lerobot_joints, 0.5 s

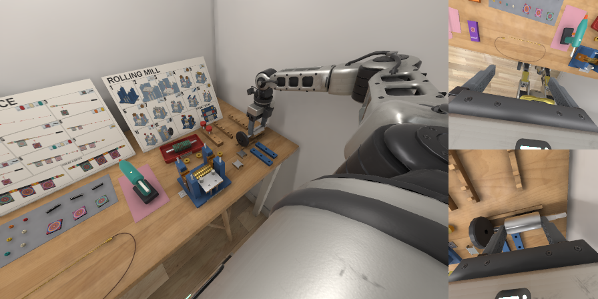R joints 91 77 -107 83 -88 74 6, 413 -504 55, 0 0 -100, -1 -100 0, 71. L joints 136 51 -102 112 -55 102 -119, 343 206 351, 0 0 -100, 0 -100 0, 110. Torso joints 393. Base. Head -40 46. Camera 102 -52 467, 53 -45 -72, -64 -77 0
{"right_j1.pos": 91.0, "right_j2.pos": 77.2, "right_j3.pos": -107.1, "right_j4.pos": 82.7, "right_j5.pos": -87.7, "right_j6.pos": 73.8, "right_j7.pos": 5.8, "right_grip.pos": 64, "left_j1.pos": 136.2, "left_j2.pos": 51.4, "left_j3.pos": -102.3, "left_j4.pos": 111.6, "left_j5.pos": -54.6, "left_j6.pos": 102.1, "left_j7.pos": -119.1, "left_grip.pos": 100, "t1.pos": 392.7, "forward.pos": 0.0, "left.pos": 0.0, "turn_left.pos": 0.0, "pan.pos": -40.1, "tilt.pos": 46.1}

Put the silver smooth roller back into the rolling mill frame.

{"right_j1.pos": 98.6, "right_j2.pos": 79.4, "right_j3.pos": -100.8, "right_j4.pos": 91.2, "right_j5.pos": -88.6, "right_j6.pos": 87.4, "right_j7.pos": 12.3, "right_grip.pos": 55, "left_j1.pos": 136.2, "left_j2.pos": 51.6, "left_j3.pos": -102.3, "left_j4.pos": 111.7, "left_j5.pos": -54.6, "left_j6.pos": 102.1, "left_j7.pos": -119.1, "left_grip.pos": 100, "t1.pos": 393.0, "forward.pos": 0.0, "left.pos": 0.0, "turn_left.pos": 0.0, "pan.pos": -40.0, "tilt.pos": 46.0}
